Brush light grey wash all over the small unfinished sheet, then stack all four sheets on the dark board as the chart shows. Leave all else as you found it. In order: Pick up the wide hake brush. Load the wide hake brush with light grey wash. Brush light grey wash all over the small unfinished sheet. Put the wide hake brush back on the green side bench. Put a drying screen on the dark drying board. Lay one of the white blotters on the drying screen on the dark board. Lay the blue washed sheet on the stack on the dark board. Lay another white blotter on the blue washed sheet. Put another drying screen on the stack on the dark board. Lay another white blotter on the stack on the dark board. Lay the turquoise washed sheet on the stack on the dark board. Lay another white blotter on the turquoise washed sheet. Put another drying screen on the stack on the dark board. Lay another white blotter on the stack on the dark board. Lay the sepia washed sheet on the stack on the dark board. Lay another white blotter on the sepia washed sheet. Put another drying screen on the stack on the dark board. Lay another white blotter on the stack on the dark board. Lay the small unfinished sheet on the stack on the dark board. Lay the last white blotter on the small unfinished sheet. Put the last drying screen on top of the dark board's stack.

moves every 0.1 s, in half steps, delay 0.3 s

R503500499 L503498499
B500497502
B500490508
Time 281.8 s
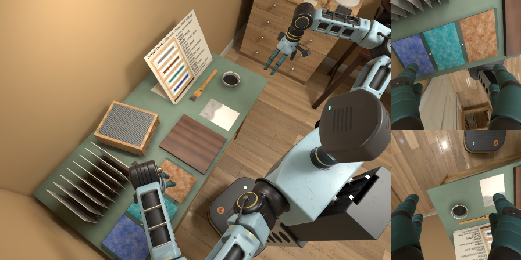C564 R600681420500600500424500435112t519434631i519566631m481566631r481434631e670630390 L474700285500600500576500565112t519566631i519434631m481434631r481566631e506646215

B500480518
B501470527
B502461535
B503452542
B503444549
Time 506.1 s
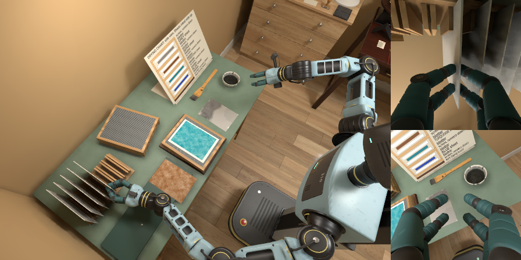C564 R580702415447574541581528552024t518480631i519520631m481520631r481480631e683675406 L426731295406508532468500405000t518507630i519494630m481493630r481506630e532701228

L530444480500528500500
L523456486
L515472491500512500500
L508486497
hold
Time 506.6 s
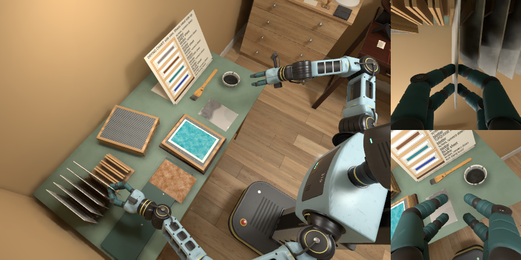C564 R580702414447574541581528552024t518480631i519520631m481520631r481480631e683675406 L431722292413508548451500413000t518506630i519493630m481493630r481505630e534696216

hold
hold
L519488512512498492500
L538478524525496482500
L556470538535494471500
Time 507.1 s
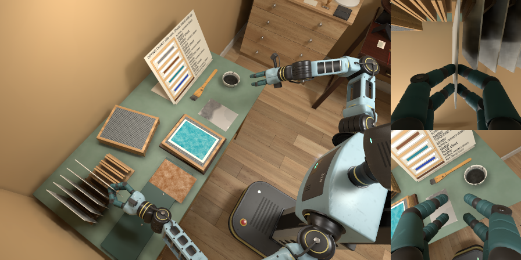C564 R580702414447574541581528552024t518480631i519520631m481520631r481480631e683675406 L432720291414509550449500414000t518506630i519493630m481493630r481505630e535695215

L568466545538494466500
L579468549538492464500
L586470554539492462500
L593474557541492463500e500482496
L598476561541492463500
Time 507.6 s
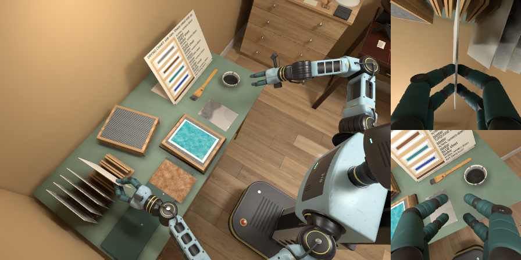C564 R580702414447574541581528552024t518480631i519520631m481520631r481480631e683675406 L441715298414513549455525414000t518506630i519493630m481493630r481505630e535691212

L606480564540494464500
L609482566540494464500
L613484567540492464500
L618488567541492463500t500487494i500522488r500479488
L620494566541492463500
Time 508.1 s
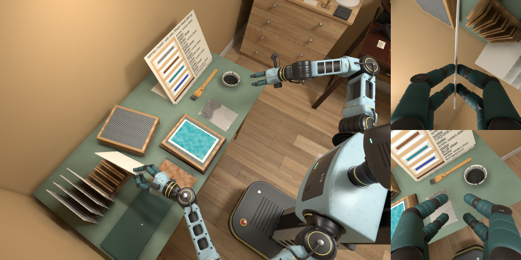C564 R580702414447574541581528552024t518480631i519520631m481520631r481480631e683675406 L459712309415521549469556423000t518506630i519493630m481492630r481505630e535689212

L624498567543492463500e485514537
L625502565542492465500
L627508564542492465500
L628516562540492464500
L629522559540492464500
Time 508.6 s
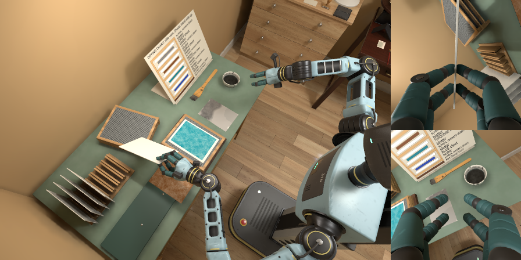C564 R580702414447574541581528552024t518480631i519520631m481520631r481480631e683675406 L482711322419527551489579440000t518506630i519493631m481492630r481505630e533692217

L628530556541492463500e492544563
L628534552541492463500e496548568
L626542546541492463500e504556566
L619546542539492466500e509560564
L588536529529494475500
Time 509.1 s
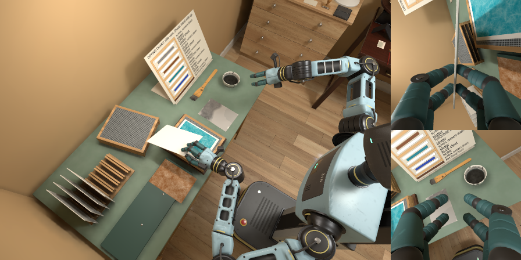C564 R580702415447574541581528552024t518480631i519520631m481520631r481480631e683675406 L506715333423532555513592463000t518506630i519493631m481492631r481505630e531699229

hold
L522508505i500522487
hold
hold
hold
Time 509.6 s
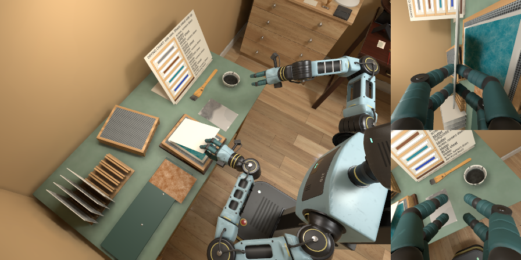C564 R580702415447574541581528552024t518480631i519520631m481520631r481480631e683675406 L521721339426534558528594481000t518506630i519493631m481492631r481505630e532707237

hold
hold
hold
L500500496
hold
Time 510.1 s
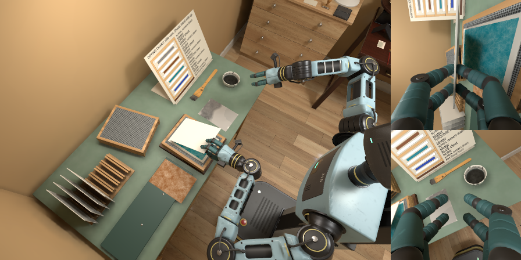C564 R580702415447574541581528552024t518480631i519520631m481520631r481480631e683675406 L522722339426534558528594481000t518506630i519493631m481492631r481505630e532707237

Lt500488494i500523486m500523486r500480489
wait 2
L501516498501502498500
L499534497
L500550496498502495500
L500556494493502491500
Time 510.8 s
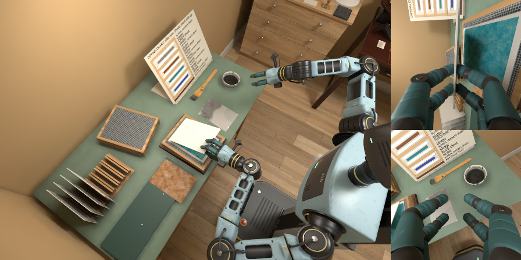C564 R580702415447574541581528552024t518480631i519520631m481520631r481480631e683675406 L522722339426534558529594481000t518506630i519493631m481492630r481505630e532707237

L505556493486502481500
L507554492476502473500
L509552493470502466500e494490510
L509550493469502466500e493486517
L507536494476502473500
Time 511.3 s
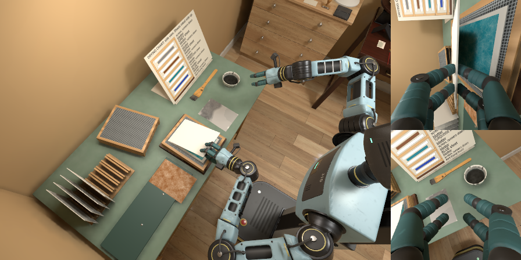C564 R580702415447574541580528552024t518480631i519520631m481520631r481480631e683675406 L522732338430543557535590476000t518506630i519494630m481493630r481506630e534710235

Lt500486493i500521487m500521488r500477487
L503508497
hold
hold
hold
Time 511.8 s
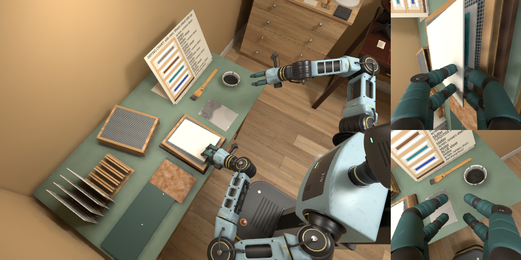C564 R580702415447574541581528552024t518480631i519520631m481520631r481480631e683674406 L523739337438560551548580464000t518508631i519494629m481494629r481507632e533708237

L497498501494500493500t500492497i500511495m500511495r500487494
L495496502489500489500t500501500i500501500m500501500r500499500
L491492505486500486500t500502500i500498500m500498500r500502500
L491492507485500483500t500503499i500496500m500496500r500503499
L491490507485500483500t500509499i500488500m500489500r500510498
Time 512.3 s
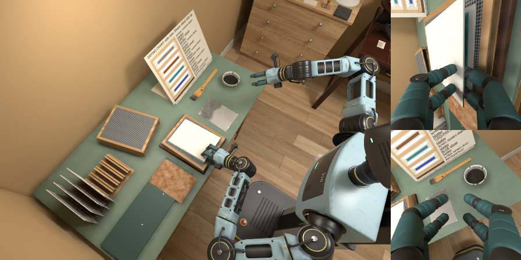C564 R580702415447574541581528552024t518480631i519520631m481520631r481480631e683674406 L523739338439562549550578462000t518509632i519494630m481493630r481509632e532708238

L493490506487502484500t500512499i500484501m500484501r500512498
L501490498488502487500t500509500i500488501m500489501r500509499
L511492489491500490500t500503500i500495501m500495501r500503500
L520494482494500493500
L527496476496500494500
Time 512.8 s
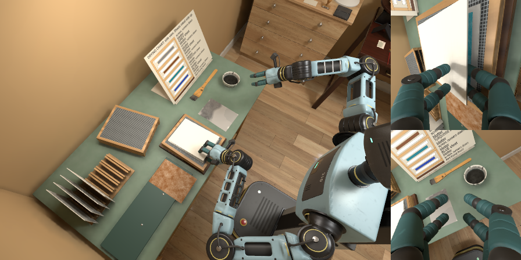C564 R580702415447574541581528552024t518480631i519520631m481520631r481480631e683674406 L521738339447573543557569455026t518522631i519480630m481479630r481521631e531705241

L529494475
L530488473497500497500
L527466476498500499500
L523442481501500503500
L519422484e489466506
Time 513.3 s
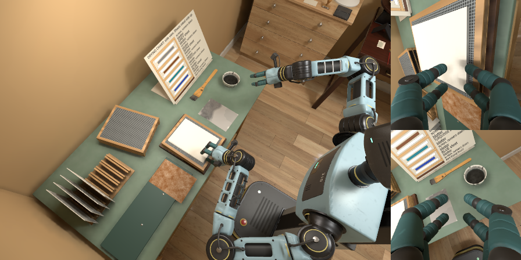C564 R580702415447574541580528552024t518480631i519520631m481520631r481480631e683674406 L526737335450576541560565453027t518521631i519479631m481479631r481521631e531705240

L517418485503500503500
L513436488
L507462492
hold
hold
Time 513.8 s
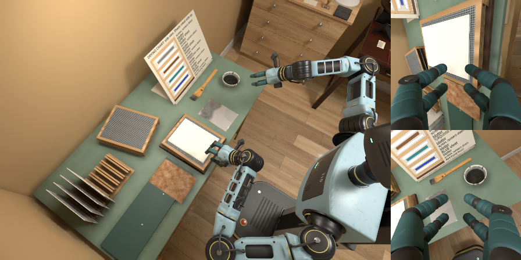C564 R580702415447574541580528552024t518480631i519520631m481520631r481480631e683675406 L530725332449575542558566453027t518521631i519479631m481479631r481521631e530700240

hold
hold
B503501501
B511503504
B523506508
